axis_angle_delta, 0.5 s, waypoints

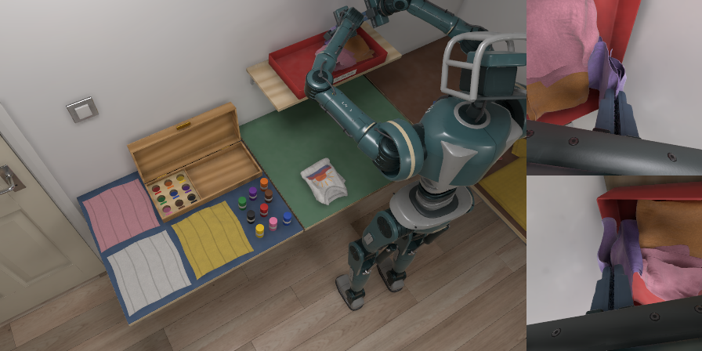R 693 -22 468, 56 43 -71, -74 -12 -66, 3. L 680 61 466, 66 -23 -72, 75 11 65, 4. Base. Camera -501 871 1570, 50 -21 -84, -37 -93 2

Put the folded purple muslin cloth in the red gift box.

right position: -4.7 -0.7 -1.2; rotation: -0.17 0.98 -0.06 5.5; gripper: 0.6
left position: -4.7 -0.7 -1.1; rotation: -0.19 0.98 -0.04 6.1; gripper: 0.6
base: 0.0 0.0 0.0
